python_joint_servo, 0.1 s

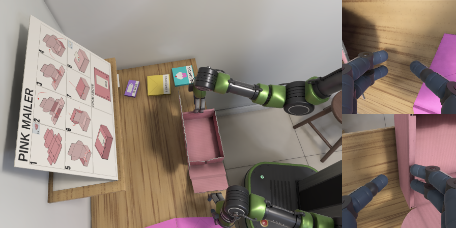R joints 6 18 85 -22 -89 -109, 595 -276 901, 4 27 -96, -23 94 26, 30, tips 0 -24 145, 12 24 147, -12 23 147. L joints -12 0 101 -22 -96 -67, 505 137 861, 28 -32 -90, -12 92 -37, 29, tips 0 24 145, 12 -23 147, -12 -22 146. Torso joints 699. Base. Camera 603 267 1966, 9 -42 -90, -99 -10 -5
right.servo_j([0.103, 0.308, 1.486, -0.385, -1.559, -1.901])
right.gripper.move(0.030)
right.move_thumb(0.000, -0.024, 0.145)
right.move_index(0.012, 0.024, 0.147)
right.move_middle(-0.012, 0.023, 0.147)
left.servo_j([-0.205, -0.004, 1.754, -0.378, -1.674, -1.172])
left.gripper.move(0.029)
left.move_thumb(0.000, 0.024, 0.145)
left.move_index(0.012, -0.023, 0.147)
left.move_middle(-0.012, -0.022, 0.146)
torso.move(0.699)
base.move(0.000, 0.000, 0.000)

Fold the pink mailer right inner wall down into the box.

right.servo_j([0.097, 0.298, 1.475, -0.400, -1.535, -1.887])
right.gripper.move(0.026)
right.move_index(0.012, 0.017, 0.147)
right.move_middle(-0.012, 0.023, 0.146)
left.servo_j([-0.246, 0.017, 1.734, -0.380, -1.690, -1.135])
left.move_index(0.012, -0.023, 0.146)
left.move_middle(-0.012, -0.023, 0.146)
